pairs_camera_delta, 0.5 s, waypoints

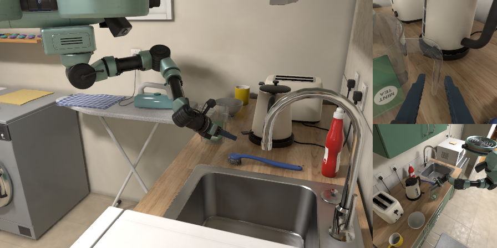R 166 44 1187, 72 29 63, 54 34 -77, 34. Camera 1447, -2 -93 -37

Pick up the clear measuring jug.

position x=-2 y=-13 z=-8 rotation rx=-15.5 ry=-9.1 rz=+22.4
